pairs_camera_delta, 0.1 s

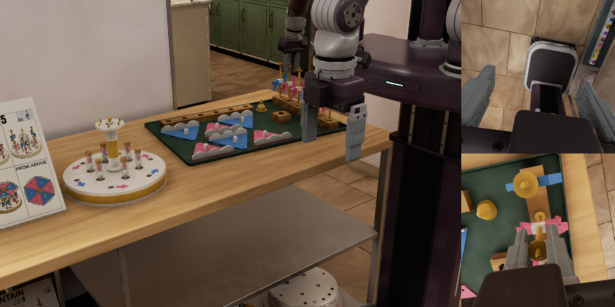R 218 -314 1991, -6 84 54, 89 -20 42, 21. L 173 -17 931, 2 92 40, -58 -31 75, 94. Base. Camera 1466, -2 -92 -40

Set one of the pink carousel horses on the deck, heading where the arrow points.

R: position x=-1 y=-27 z=-12 rotation rx=-0.1 ry=+0.0 rz=+0.0 grip=-9 | L: position x=+0 y=+0 z=+0 | base forward=+0 left=+0 turn_left=+0.0
